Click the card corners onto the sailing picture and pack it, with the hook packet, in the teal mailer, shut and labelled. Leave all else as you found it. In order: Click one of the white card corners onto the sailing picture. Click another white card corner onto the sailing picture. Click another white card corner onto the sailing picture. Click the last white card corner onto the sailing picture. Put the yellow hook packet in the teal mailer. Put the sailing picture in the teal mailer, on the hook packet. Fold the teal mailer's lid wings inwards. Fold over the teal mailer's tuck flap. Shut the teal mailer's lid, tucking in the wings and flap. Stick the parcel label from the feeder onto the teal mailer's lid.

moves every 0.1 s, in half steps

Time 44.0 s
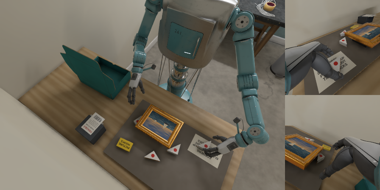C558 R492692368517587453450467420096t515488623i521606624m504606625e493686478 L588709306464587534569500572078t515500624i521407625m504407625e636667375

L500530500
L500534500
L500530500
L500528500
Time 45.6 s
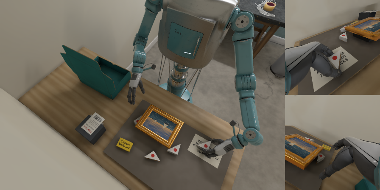C558 R492692368517587453450467420096t515488623i521606624m504606625e493686478 L588719306463587534568500573052t515488625i522419626m504422625e633668375

Lt500499500i499501500m500498500
Lt500495499i499503499
Lm500496500
Lt500493500i500504500m500499500
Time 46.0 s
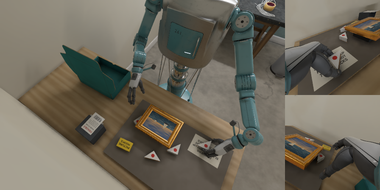C558 R492692368517587453450467420096t515488623i521606624m504606625e493686478 L588719306463587534568500573052t515487624i521419625m505421625e633668375

Li500505500m500502500
hold
hold
R509500487502500494500e491492489 L500492500
R516502472501498488500e484486474 L499478502
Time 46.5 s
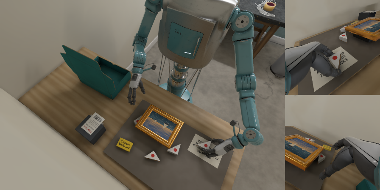C558 R493692367518587454449468420096t515488623i521606624m504606625e493685477 L588718306464587534568500573051t515487625i521419626m505422625e633668375

R522502464500498486500e488486468 L499444502500498500500
R523502462501498484500e492484466 L497416505502492501500
R528500459502498482500e485478461 L490408515502474501500
R529502454503498481500e480472458 L483418529500458500500
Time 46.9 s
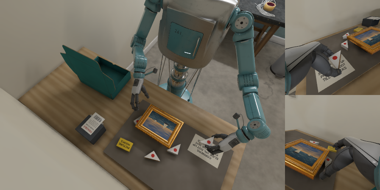C558 R498693359528585455447475419096t515488623i521606624m504606625e490681470 L587703307461587531562500579051t515486625i521419626m505422625e639670378

R531504451502496479500e480468455 L476438539500448500500e526548566
R532504446501496477500e487468452 L471456543502442501500
R532506446501498477500e504474452 L471476543501440503500
R534504446503498478500 L469488542499440502500
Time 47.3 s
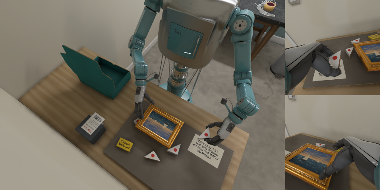C558 R506694347544579457445486417096t515488623i521606624m504606625e488675460 L580694316451587511521500598050t515486625i521419626m505422625e642679392

R530508453502498479500 L471496543500440500500
R523516462501498484500 L469498542502438501500
R513526477501498491500 L469500542502438501500
R508530488501500496500 L469502542500438500500e438526545
